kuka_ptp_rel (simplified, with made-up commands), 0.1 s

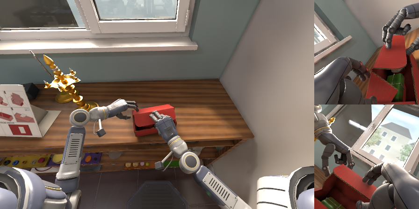R joints -60 -24 17 116 94 14 -88, 413 14 144, 72 42 -55, 48 28 83, 43, tips 15 18 124, 23 75 126, 6 77 126, -10 40 66, -22 39 59. L joints 75 21 -67 105 76 -68 -52, 470 133 129, 30 -44 -85, -52 67 -53, 42, tips 15 -18 124, 24 -75 126, 6 -76 126, -10 -41 66, -21 -39 60. Torso joints 595. Base. Head 0 50. Camera 108 0 632, 64 0 -77, 0 -100 0

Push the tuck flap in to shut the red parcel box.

R: PTP_REL {A1 -1.27, A2 -1.09, A3 -0.12, A4 -0.74, A5 -4.95, A6 1.65, A7 5.39}
R: GRIP(41.7)
L: PTP_REL {A1 2.15, A2 -2.17, A3 -1.03, A4 0.73, A5 -1.07, A6 -1.27, A7 -1.68}
L: GRIP(42.3)
